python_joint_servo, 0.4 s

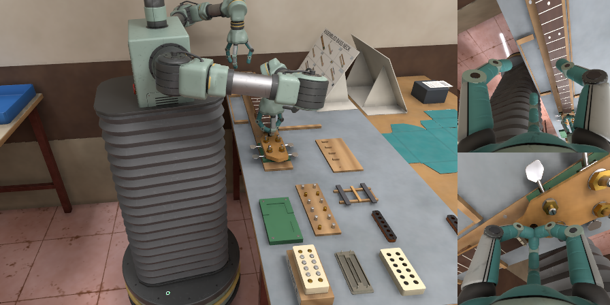R joints 84 24 -100 119 -131 99 45, 388 -60 53, 0 0 -100, -93 -36 0, 0, tips 0 -7 132, 8 4 133, -6 4 133. L joints 84 73 -72 122 -130 125 7, 380 372 188, 1 0 -100, 100 4 1, 81, tips 0 49 147, 42 -24 146, -42 -25 147. Torso joints 371. Base. Camera -21 -1134 709, 19 82 -55, 97 -24 -2
right.servo_j([1.467, 0.420, -1.737, 2.074, -2.289, 1.720, 0.784])
right.gripper.move(0.000)
right.move_thumb(0.000, -0.007, 0.132)
right.move_index(0.008, 0.004, 0.133)
right.move_middle(-0.006, 0.004, 0.133)
left.servo_j([1.462, 1.277, -1.255, 2.133, -2.263, 2.189, 0.125])
left.gripper.move(0.081)
left.move_thumb(0.000, 0.049, 0.147)
left.move_index(0.042, -0.024, 0.146)
left.move_middle(-0.042, -0.025, 0.147)
torso.move(0.371)
base.move(0.000, 0.000, 0.000)

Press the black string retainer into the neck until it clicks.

right.servo_j([1.434, 0.418, -1.758, 2.047, -2.313, 1.696, 0.778])
right.gripper.move(0.026)
right.move_thumb(0.000, 0.015, 0.113)
right.move_index(-0.021, -0.012, 0.101)
right.move_middle(0.022, -0.012, 0.100)
left.servo_j([1.463, 1.269, -1.259, 2.121, -2.266, 2.191, 0.120])
left.gripper.move(0.082)
left.move_index(0.041, -0.025, 0.146)
